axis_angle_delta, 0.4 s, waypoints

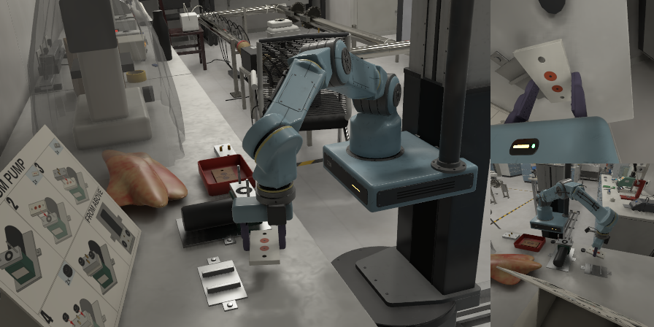R 523 512 59, -1 0 -100, -96 29 1, 53. Camera 754 1292 570, -21 -89 -40, -96 26 -8

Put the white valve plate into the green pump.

position: -0.7 -10.2 8.9; rotation: -0.03 -0.01 1.00 8.8; gripper: 4.4
